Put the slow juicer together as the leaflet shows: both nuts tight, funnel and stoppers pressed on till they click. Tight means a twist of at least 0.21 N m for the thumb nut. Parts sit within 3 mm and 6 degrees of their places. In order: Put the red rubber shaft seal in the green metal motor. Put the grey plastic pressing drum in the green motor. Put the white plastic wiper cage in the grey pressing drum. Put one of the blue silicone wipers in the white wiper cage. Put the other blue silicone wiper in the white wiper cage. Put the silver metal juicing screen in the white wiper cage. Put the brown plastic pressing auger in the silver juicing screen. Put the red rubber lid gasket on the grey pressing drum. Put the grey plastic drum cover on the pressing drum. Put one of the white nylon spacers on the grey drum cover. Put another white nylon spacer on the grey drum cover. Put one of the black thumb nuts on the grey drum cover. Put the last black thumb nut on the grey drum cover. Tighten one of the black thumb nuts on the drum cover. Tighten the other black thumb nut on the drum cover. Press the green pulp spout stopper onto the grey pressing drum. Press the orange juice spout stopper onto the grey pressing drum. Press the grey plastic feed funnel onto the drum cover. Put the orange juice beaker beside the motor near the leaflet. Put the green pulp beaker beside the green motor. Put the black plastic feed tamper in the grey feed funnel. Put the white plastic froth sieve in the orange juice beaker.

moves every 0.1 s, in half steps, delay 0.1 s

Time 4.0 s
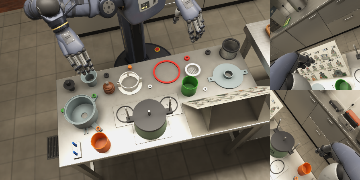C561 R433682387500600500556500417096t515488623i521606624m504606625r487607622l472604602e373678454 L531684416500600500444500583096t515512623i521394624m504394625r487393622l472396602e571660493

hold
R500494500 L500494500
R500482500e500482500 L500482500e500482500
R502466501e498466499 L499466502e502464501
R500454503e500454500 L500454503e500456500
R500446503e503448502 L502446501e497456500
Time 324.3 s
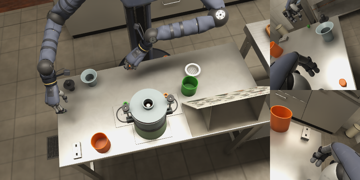C561 R383769379517599499490501400036t515521624i524573626m506572625r490540566l478539560e376720483 L470769438491599514583500556036t515478625i523428626m506428625r490460566l478461560e575710455

R448552515500510500500 L473550545502508501500e476532512
R469538511500506500500 L484536528502506501500e484522511
R486518505 L495520514e492510507
R499506502
hold
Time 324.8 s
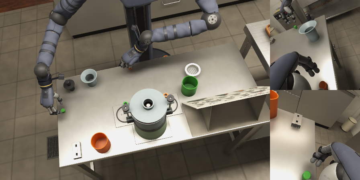C561 R373779382517598497484500401036t515521624i524573626m506572625r490540566l478539560e378723486 L465779447491598515586500551036t515478625i523428626m506428625r490460566l478461560e569717458

hold
hold
hold
L501500498
hold
L501500498
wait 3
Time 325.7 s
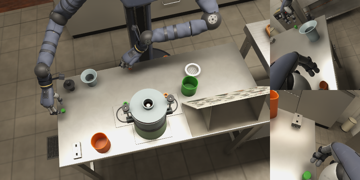C561 R373779382517598497484500401036t515521624i524573626m506572625r490540566l478539560e378723486 L465779447491598515586500551036t515478625i523428626m506428625r490460566l478461560e569717458

R500520500
R497542500
R499548502
R500542500
R500526500499502502500
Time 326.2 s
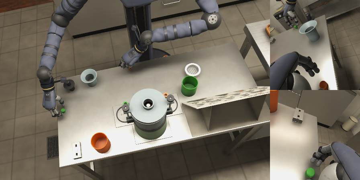C561 R373787382517598497484500401036t515521624i524573626m506572625r490540566l478539560e379725484 L465779447491598515586500551036t515478625i523428626m506428625r490460566l478461560e569717458

hold
hold
hold
Rt500504500i500494500m500496500
Rm500495500
Rt500504500i499493499m500495500
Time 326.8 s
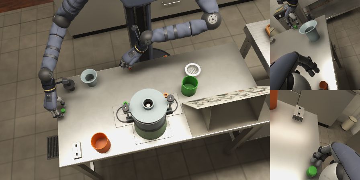C561 R373790382517599497483500401035t515522624i524571626m506571625r490540566l478539560e381726484 L465779447491598515586500551036t515478625i523428626m506428625r490460566l478461560e569717458

Rt500504500i499493499m500495500
Ri500494500m500495500
Rt500504500m500495500
Rt500504500i500496500m500495500
Rt500504500i500494500m500495500
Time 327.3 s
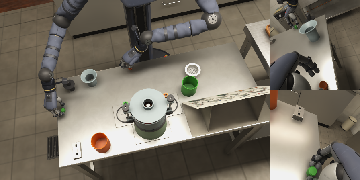C561 R373790382517599497483500401020t515527624i524562626m506563625r490540566l478539560e381726484 L465779447491598515586500551036t515478625i523428626m506428625r490460566l478461560e569717458

Rt500499500i500499500m500495500
Rm500495500
Rt501512497i499494498m500496498r500500499l501500499
Rt502523493i498489496m500493496r500500497l501500497
R502498501t502520494i498491497m500495496
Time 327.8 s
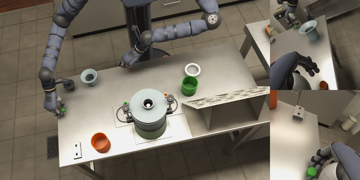C561 R373790382517599497483500401015t515528624i524559626m506558626r490540565l479539559e381726484 L465779447491598515586500551036t515478625i523428626m506428625r490460566l478461560e569717458

R504480501t502519494i498490496m499493496r500500497
R511460499t502520494i498489496m499492496r500500497l501501497
R534442496500498500500
R558434494500496500500r500500497
R577432492500496500500t503521493i497488496m500491496r500501497l500500498
